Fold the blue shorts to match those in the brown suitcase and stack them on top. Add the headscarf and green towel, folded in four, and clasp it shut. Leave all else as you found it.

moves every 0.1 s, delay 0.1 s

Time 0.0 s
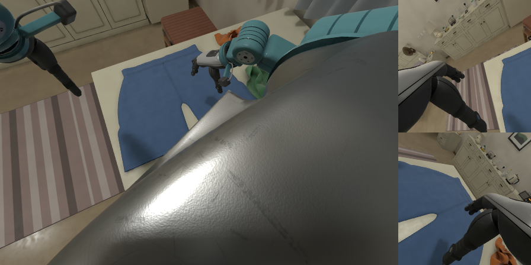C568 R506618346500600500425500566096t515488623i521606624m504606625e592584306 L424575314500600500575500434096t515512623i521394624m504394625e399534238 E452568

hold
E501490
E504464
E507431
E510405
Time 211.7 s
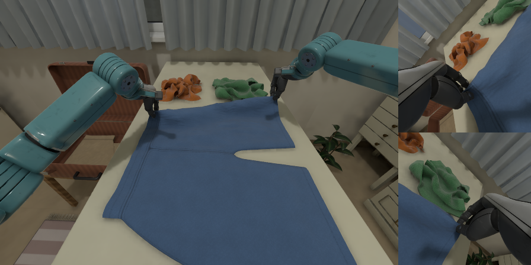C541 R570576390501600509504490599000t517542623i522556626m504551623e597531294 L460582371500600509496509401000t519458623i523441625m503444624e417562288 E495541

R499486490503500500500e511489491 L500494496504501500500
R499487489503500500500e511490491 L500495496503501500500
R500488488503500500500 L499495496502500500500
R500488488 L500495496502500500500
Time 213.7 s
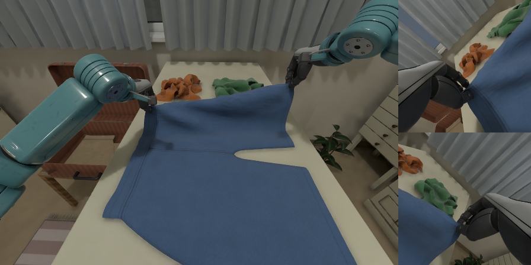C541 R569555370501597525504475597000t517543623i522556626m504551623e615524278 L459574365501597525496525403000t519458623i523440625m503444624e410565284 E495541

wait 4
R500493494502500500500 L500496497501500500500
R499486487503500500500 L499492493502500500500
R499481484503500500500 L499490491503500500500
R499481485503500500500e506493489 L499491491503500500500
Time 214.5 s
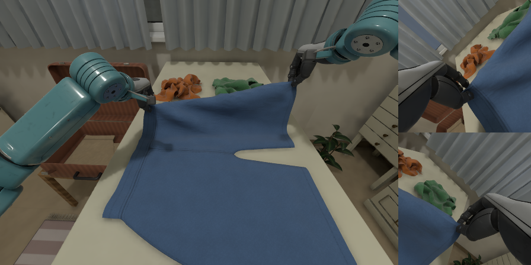C541 R569550366502596528504472596000t517543623i522556626m504551623e617523276 L459572363501596528495528404000t519458622i523440625m503444624e408565283 E495541

R500483485503500500500 L499492492503500500500
R499483485503500500500 L499491491503500500500
R499483485503500500500 L500490491503500500500
R499483484504500500500 L500491491503500499500e493497497
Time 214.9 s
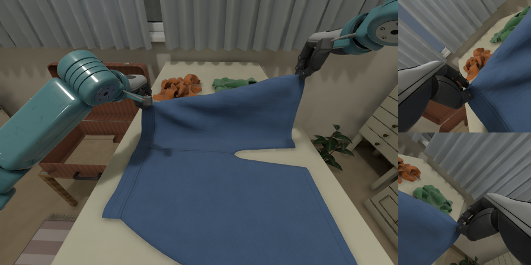C541 R569544360502595532504468595000t517543623i522556626m504551623e619521272 L459568360501595532495532405000t519458622i523440625m503444624e406565282 E495541

R499485482505500500500 L499492489504500499500
R499486481505500500500 L499491485505500500500
R499488480505500499500 L499491484506500500500
R499488480506500499500 L499492484506500500500
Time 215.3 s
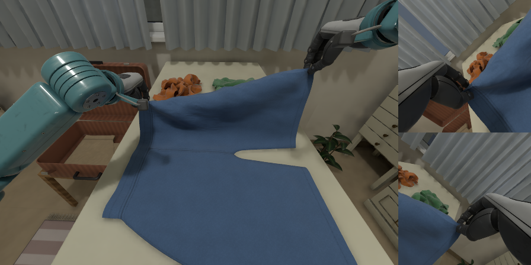C541 R568537352502592540504460592000t517543623i522556626m504551623e623521266 L459564354502592539496539408000t519457622i524440626m503444624e402566280 E495541

R499488480506500500500 L499492484506500500500
R500489482506500500500 L500492485506500500500
R500493489 L500496490
R500498496 L500499497
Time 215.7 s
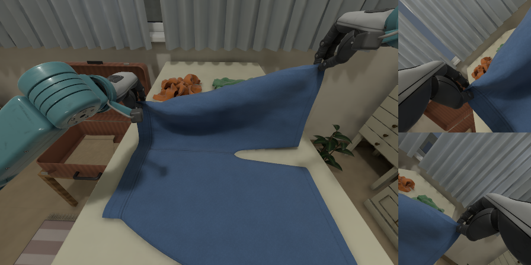C541 R568532345503588547504453588000t517543623i522556626m504551623e625523263 L459561348502589546496546412000t519457622i524440626m503444624e400567278 E495541

hold
hold
hold
hold
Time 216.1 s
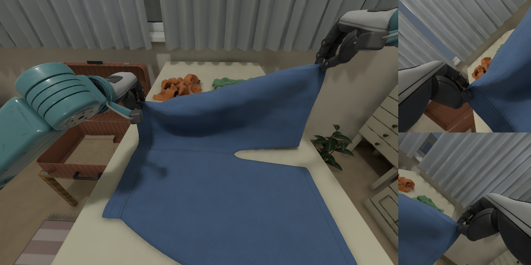C541 R568532345503588547504453588000t517543623i522556626m504551623e626523262 L459561348502589546496546411000t519457622i524440626m503444624e400567278 E495541

B492501500
B477503500
L500498497501500500500 B462505500
B454506500
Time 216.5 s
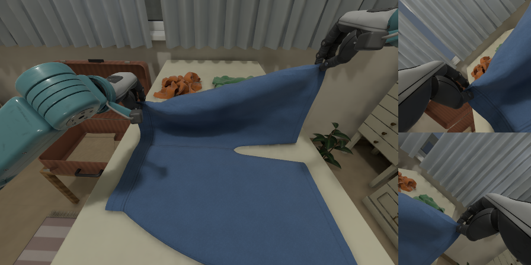C541 R568532345503588547504453588000t517543623i522556626m504551623e625523262 L459561348502589546496546412000t519457622i524440626m503444624e400567277 E495541

B455506499
B465505499
B480503500
hold
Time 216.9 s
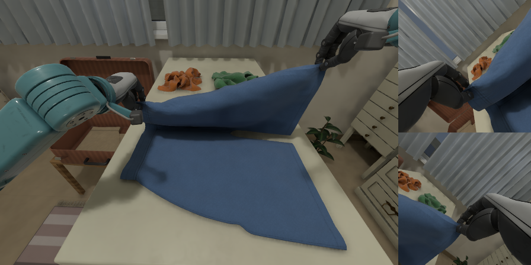C541 R568532345503588547504453588000t517543623i522556626m504551623e626523263 L459560348502588547496547412000t519457622i524440626m503444624e400567278 E495541

hold
R500500501
hold
hold
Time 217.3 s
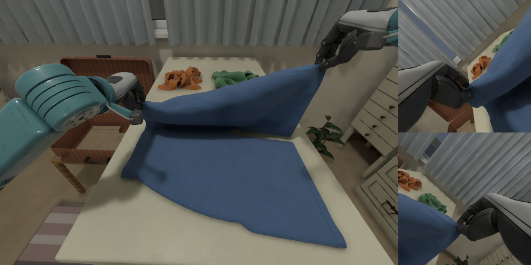C541 R568532345503588547504453588000t517543623i522556626m504551623e625523262 L459561348502588547496547412000t519457622i524440626m503444624e400567277 E495541

hold
hold
hold
hold
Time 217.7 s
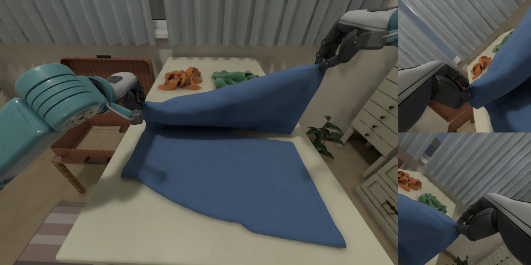C541 R568532345503588547504453588000t517543623i522556626m504551623e625523262 L459561348502588547496547412000t519457622i524440626m503444624e400567277 E495541

hold
hold
hold
hold
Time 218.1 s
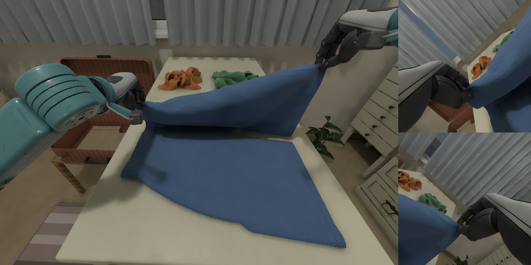C541 R568532345503588547504453588000t517543623i522556626m504551623e625523262 L459561348502588547496547412000t519457622i524440626m503444624e400567277 E495541

hold
hold
hold
hold
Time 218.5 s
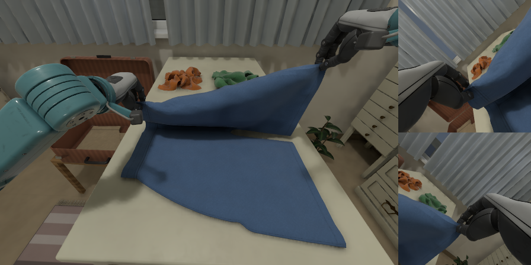C541 R568532345503588547504453588000t517543623i522556626m504551623e625523262 L459561348502588547496547412000t519457622i524440626m503444624e400567277 E495541

hold
hold
hold
R500500501 L500500501
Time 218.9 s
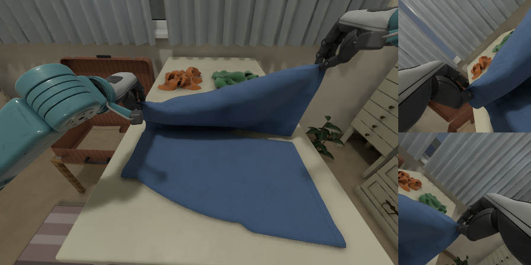C541 R568532345503588547504453588000t517543623i522556626m504551623e625523262 L459561348502588547496547412000t519457622i524440626m503444624e400567277 E495541

R500500502 L500500502 B499500500
R499500503 L499500503 B497500500
R499499504 L499499504 B495501499
R499499506 L499499505 B494501499
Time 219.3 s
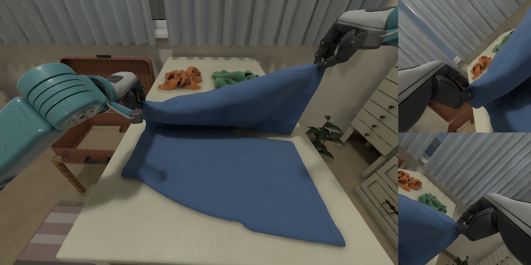C541 R568532346503588547504453588000t517543623i522556626m504551623e625522263 L459561349502588547496547412000t519457622i524440626m503444624e400567278 E495541

R499500507 L499500506 B494501499
R499500508 L499500507 B493500499
R499499509 L499500508 B492500499
R499499510500499500500 L498500509500499500500 B490501499
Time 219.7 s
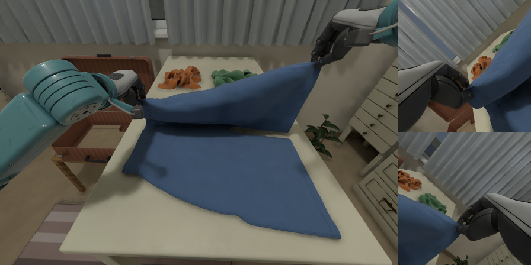C541 R567532349503588547503453588000t517543623i522556626m504551623e624522265 L458561352502589546496547412000t519457622i524440626m503444624e400567278 E495541

R498500512 L498500510 B489502498
R498500512 L498500511 B489501498
R499500513 L498499512 B488501498
R499500514 L498500513 B487501498
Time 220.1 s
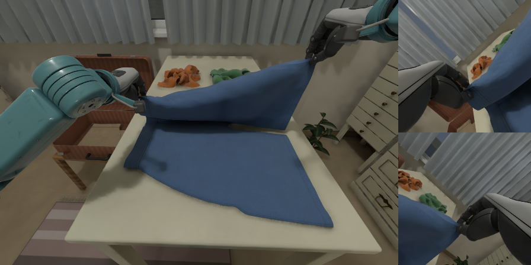C541 R567532355502589546503454589000t517543623i522556626m504551623e622521268 L457561357501589546497546411000t519457622i524440626m503444624e402566279 E495541

R497499514 L497499513 B486502498
R497499516501499500500 L497500514501499500500 B486502498
R497500517 L498500515 B485501498
R498500517e493495507 L498500515 B484501498
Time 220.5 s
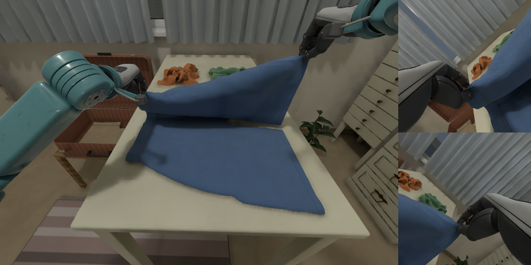C541 R566532361502588547502453588000t517543623i522556626m504551623e620521272 L456561363501588547497547412000t519457622i524440626m503444624e403566281 E495541

R498499516 L498499515 B484502498
R497498517 L496500515500499500500 B484502498
R497500518500499500500 L497500516 B484502498
R498501518 L498500516 B484502498
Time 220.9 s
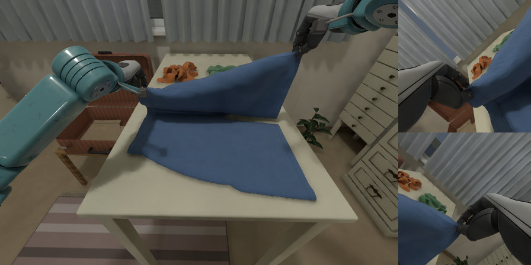C541 R564532369502588547501453588000t517543623i522556626m504551623e615519276 L455561370500589546498546411000t519457622i524440626m503444624e406564283 E495541

R497500518 L497499516 B484501497
R497500518 L497500516 B483501497
R498500518 L498500516e505493504 B483502498
R497499517500499500500 L496499515500499500500 B484502498
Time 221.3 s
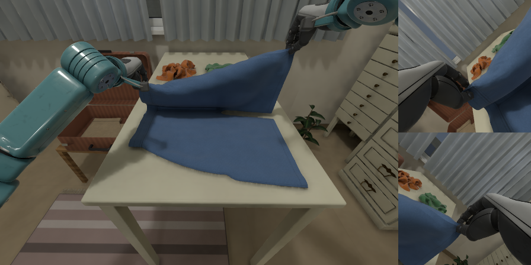C541 R563532377501588547501453588000t517543623i522556626m504551623e611518280 L454561377500589547498547411000t519457622i524440626m503444624e409562285 E495541

R496499517 L496500515 B484502498
R498500517 L498500515 B485502498
R497499516 L497499514 B485501498
R497499516501499500500 L496500514501499500500 B485501498
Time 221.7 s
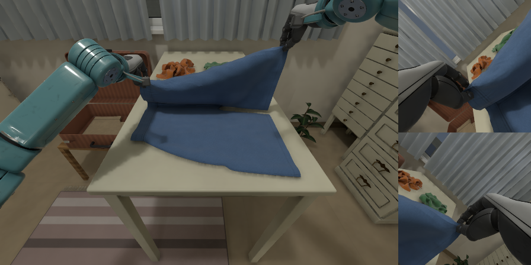C541 R562532384501589546500454589000t517543623i522556626m504551623e607518285 L453561383500589546499546411000t519457622i524440626m503444624e411560287 E495541

R498500515 L498500514 B486501498
R497499514 L497499513 B487502498
R497500514e489497507 L497500513 B487502498
R498500513 L497500511 B488501498
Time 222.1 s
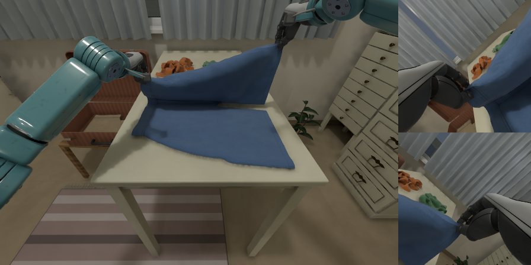C541 R561533391501589547500453589000t517543623i522556626m504551623e601518288 L451561389500588547500547412000t519457622i524440626m503444624e415558288 E495541

R499499511 L498499510 B489501498
R499501511 L499500510500499500500 B490501499
R497500510500499500500 L498501509 B491501499
R498499508 L498500507 B492501499
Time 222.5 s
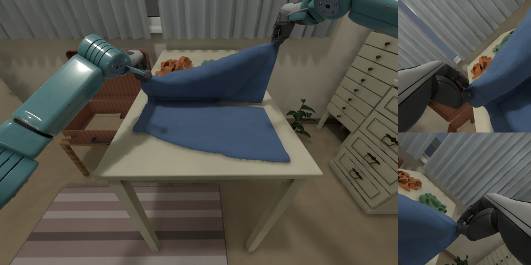C541 R560533396500589547499453589000t517543623i522556626m504551623e597518291 L451561394499589546501546411000t519457622i524440626m503444624e418556290 E495541

R499500507 L499499506 B493501499
R499500506 L499499506 B494500499
R499500506 L499500505 B495500499
R500500504 L499500504 B497500499
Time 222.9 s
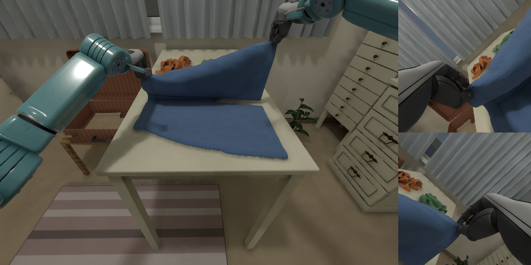C541 R559532398500588547499453588000t517543623i522556626m504551623e595518292 L450561396499589547501547411000t519457622i524440626m503444624e420555291 E495541

R500500502 B498500500
R500500502 L500500501
hold
R500499500
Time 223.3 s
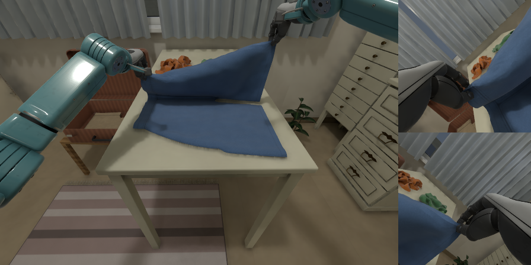C541 R559533399500588547499453588000t517543623i522556626m504551623e594519293 L450561397499588547500547412000t519457622i524440626m503444624e421554291 E495541

hold
hold
R500500500
hold
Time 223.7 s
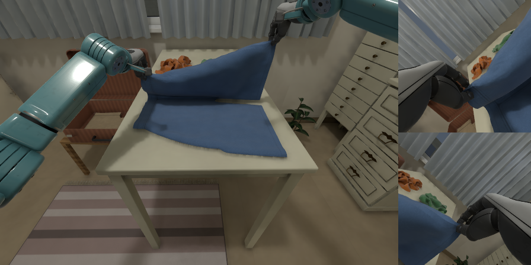C541 R559533399500588547499453588000t517543623i522556626m504551623e594519293 L450561397499588547500547412000t519457622i524440626m503444624e421554291 E495541

hold
hold
hold
hold
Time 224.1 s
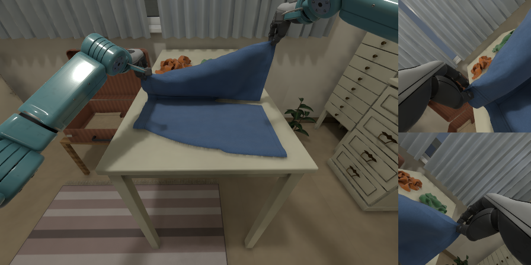C541 R559533399500588547499453588000t517543623i522556626m504551623e594519293 L450561397499588547500547412000t519457622i524440626m503444624e420554291 E495541

hold
hold
hold
R500507494501500500500 L499502498501500500500
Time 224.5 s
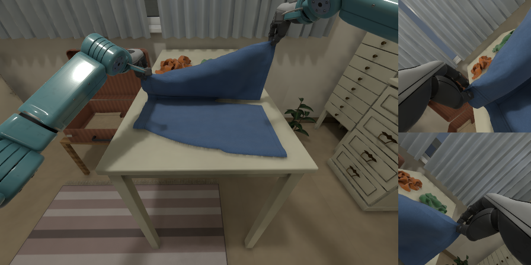C541 R559533399500588547499453588000t517543623i522556626m504551623e594519293 L450561397499588547500547412000t519457622i524440626m503444624e420554291 E495541

R500514489502500500500 L499504495503500500500
R501516486503500501500 L499505493503500500500
R500514485 L499504493502500499500
R500511483501500500500 L499505493
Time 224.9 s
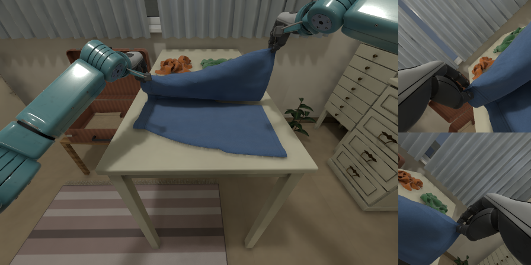C541 R559538395500587550499450587000t517543623i522556626m504551623e599521291 L450562395499587549501549413000t519457622i524440626m503444624e418557289 E495541

R500508482 L499505493
R500506481 L499506493
R500506481 L500505492
R500506480 L499506492
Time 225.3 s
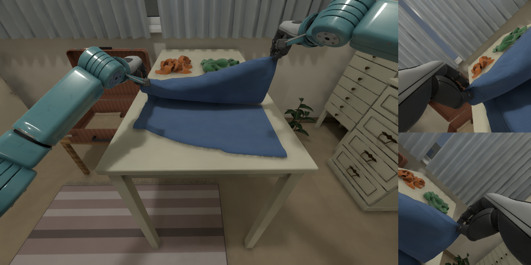C541 R559541387500586550499450586000t517543623i522556626m504551623e606523287 L449565392500587550501550413000t519457622i524440626m503444624e415561288 E495541

R500507480e512501490 L499506492
R499508481500500500500e512501489 L500506493501500500500
R500509482501500500500e512505490 L500506493
R500510482502500500500e512506490 L499505493502500500500
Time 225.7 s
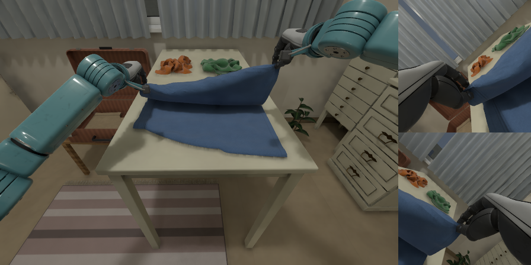C541 R559545378500586551499449586000t517543623i522556626m504551623e612525282 L449567388500586551501551414000t519457622i524440626m503444624e412564285 E495541

R500513483502500500500e512507490 L499507493502500500500
R500512484502500500500 L500506493503500500500
R500512483502500500500 L500506493503500500500
R500512483502500500500 L500506493503500501500
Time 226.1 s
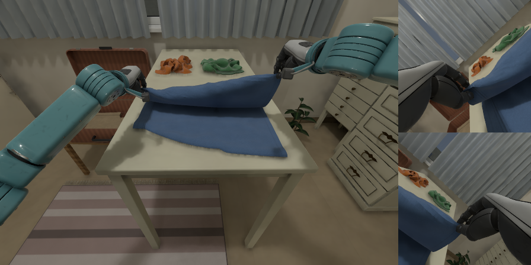C541 R559549371500584554499446584000t517543623i522556626m504551623e616527279 L449569385500584554501554416000t519457622i524440626m503444624e410567283 E495541

R500512483503500500500 L500506493502500500500
R500513483 L500507493502500500500
R500513483502500500500 L499507493502500500500
R500514485 L499507494
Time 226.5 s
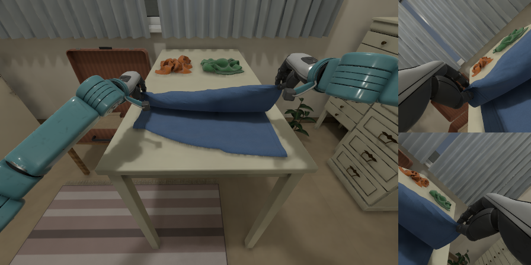C541 R559555363500582557499443582000t517543623i522556626m504551623e620532274 L449573382500582557501557418000t519457622i524440626m503444624e407572280 E495541

R500515487 L500507495
R500516487 L500507495
R500516487 L499507495
R500516487 L499507494
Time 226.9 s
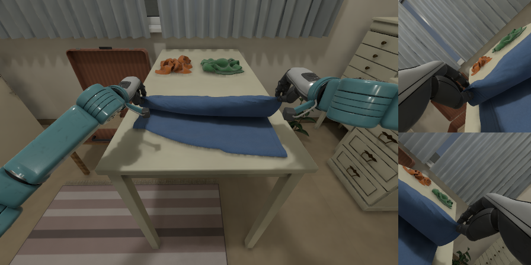C541 R559562358500582558499442582000t517543623i522556626m504551623e622535272 L449576380500582557501557418000t519457622i524440626m503444624e406574278 E495541

R500517487e505503494 L500507495
R500517487 L500507495
R500515488 L500507495
R500517489 L499508495
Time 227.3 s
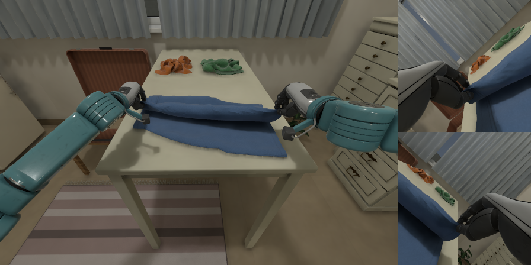C541 R559568353500582558499442582000t517543623i522556626m504551623e624536270 L449578378500582557501557418000t519457622i524440626m503444624e405576277 E495541

R500518490 L499508496
R500519491 L499508496
R500519492 L500508497e497502496
R500519493 L500508497e497502496
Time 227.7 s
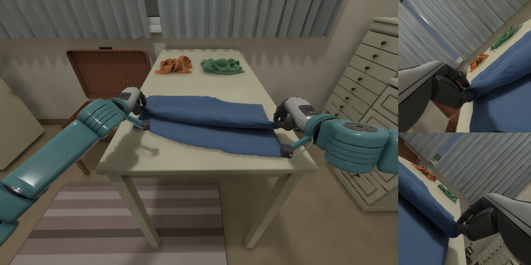C541 R559577348500582557499443582000t517543623i522556626m504551623e625541269 L449582376500582557501557418000t519457622i524440626m503444624e404579274 E495541

R500519493 L499508497e498504496
R500519493 L499509497e498505496
R500517493 L499508497e498504496
R500511496 L500505498e499502497
